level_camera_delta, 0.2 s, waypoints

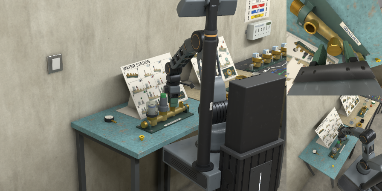R 155 794 2042, 0 100 0, 18 0 -98, 49. Camera 885, 0 35 94, 100 0 0

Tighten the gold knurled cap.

R500500500500408500500
